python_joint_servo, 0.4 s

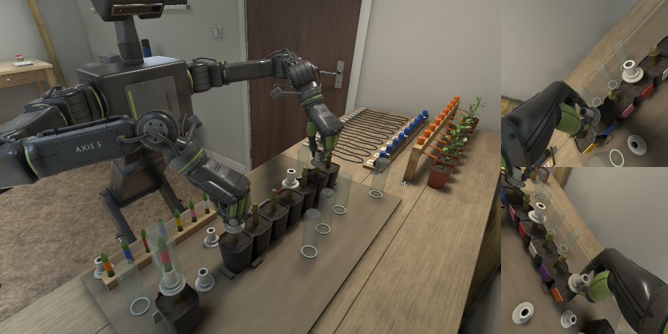R joints 92 43 -83 98 74 -61 28, 565 -128 153, 5 3 -100, 87 50 6, 7, tips 14 30 124, 16 59 126, 7 45 62, -10 43 56, -22 42 51. L joints 96 51 -89 99 73 -64 38, 565 202 153, 2 -1 -100, -97 26 -2, 7, tips 16 -30 125, 16 -59 126, 6 -45 63, -10 -43 56, -22 -41 51. Torso joints 396. Base. Camera 880 -413 520, -59 63 -51, 74 67 -3
right.servo_j([1.597, 0.759, -1.450, 1.702, 1.296, -1.068, 0.485])
right.gripper.move(0.007)
right.move_thumb(0.014, 0.030, 0.124)
right.move_index(0.016, 0.059, 0.126)
right.move_middle(0.007, 0.045, 0.062)
right.move_ring(-0.010, 0.043, 0.056)
right.move_little(-0.022, 0.042, 0.051)
left.servo_j([1.683, 0.885, -1.553, 1.731, 1.268, -1.109, 0.666])
left.gripper.move(0.007)
left.move_thumb(0.016, -0.030, 0.125)
left.move_index(0.016, -0.059, 0.126)
left.move_middle(0.006, -0.045, 0.063)
left.move_ring(-0.010, -0.043, 0.056)
left.move_little(-0.022, -0.041, 0.051)
torso.move(0.396)
base.move(0.000, 0.000, 0.000)

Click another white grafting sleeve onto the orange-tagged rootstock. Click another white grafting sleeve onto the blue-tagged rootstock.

right.servo_j([1.688, 0.763, -1.428, 1.721, 1.289, -1.212, 0.588])
right.gripper.move(0.022)
right.move_thumb(0.014, 0.020, 0.124)
right.move_index(0.015, 0.071, 0.126)
right.move_middle(0.007, 0.044, 0.066)
right.move_ring(-0.010, 0.040, 0.060)
right.move_little(-0.022, 0.041, 0.054)
left.servo_j([1.757, 0.900, -1.513, 1.797, 1.317, -1.192, 0.558])
left.gripper.move(0.020)
left.move_thumb(0.015, -0.021, 0.124)
left.move_index(0.016, -0.070, 0.125)
left.move_middle(0.006, -0.043, 0.068)
left.move_ring(-0.010, -0.042, 0.059)
left.move_little(-0.022, -0.041, 0.054)
